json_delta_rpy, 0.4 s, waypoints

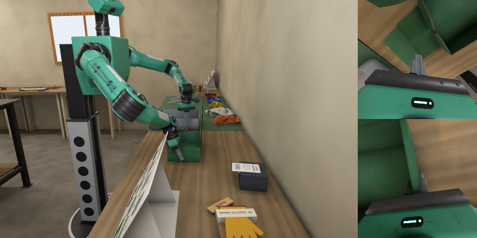R 486 -205 25, 36 -2 -93, -6 -100 0, 9. L 499 154 119, 0 -7 -100, -77 -64 5, 0. Base. Camera 557 -1353 569, -7 96 -28, 100 7 -2

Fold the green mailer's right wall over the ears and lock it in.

{"right": {"position": {"x": 1.5, "y": -1.0, "z": -2.9}, "rotation": {"roll": -0.4, "pitch": -0.9, "yaw": 0.1}, "grip": 0.00}, "left": {"position": {"x": 10.1, "y": 63.1, "z": -34.4}, "rotation": {"roll": 6.7, "pitch": -3.1, "yaw": 31.4}}, "base": {"forward": -0.1, "left": 0.1, "turn_left": 0.0}}
